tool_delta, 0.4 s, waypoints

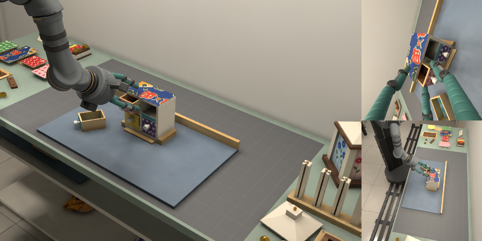R -120 718 1222, 49 59 64, 51 41 -76, 65. Base. Camera 864, 3 54 84, 100 -5 0

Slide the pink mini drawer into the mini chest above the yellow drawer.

R503498505499500501511 B500500500
